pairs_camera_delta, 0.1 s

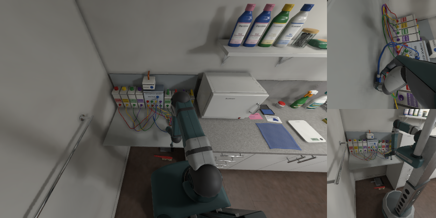R 81 207 1042, 37 20 91, -73 -54 42, 6, tips 15 32 124, 15 62 125, 7 44 70. Base. Head -10 49. Camera 1790, 0 -65 -76

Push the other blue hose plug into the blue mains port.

position x=+0 y=+0 z=+0 grip=-6 thumb thumb_x=+0 thumb_y=+4 thumb_z=-1 index index_x=+1 index_y=-4 index_z=-1 middle middle_x=+0 middle_y=+0 middle_z=-3 | base forward=+0 left=+0 turn_left=+0.0
